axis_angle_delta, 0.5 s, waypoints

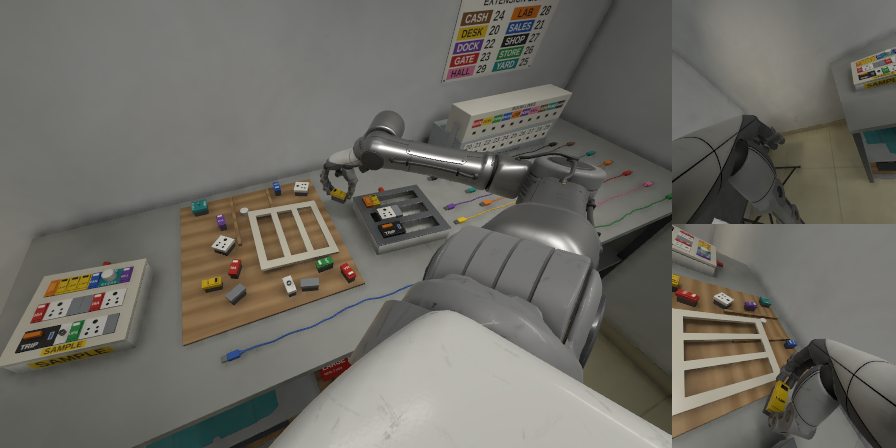R 483 -575 117, 0 1 -100, 99 14 0, 40, tips 14 21 134, 26 77 136, 7 78 135, -11 47 60. L 406 561 310, 0 0 -100, -100 0 0, 104, tips 9 10 133, 25 -112 135, 6 -113 135, -11 -113 131. Base. Head -52 46. Camera 101 -64 643, 42 -55 -72, -79 -61 0

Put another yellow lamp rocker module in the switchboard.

right position: -6.3 -9.4 -0.7; rotation: -0.01 0.01 -1.00 25.0; gripper: 2.6; thumb: 0.1 1.2 -0.2; index: -0.2 -0.6 -0.1; middle: 0.0 -0.5 -0.1; ring: 0.0 -0.1 0.0
left position: 0.0 0.0 0.0
head: 0.1 0.0
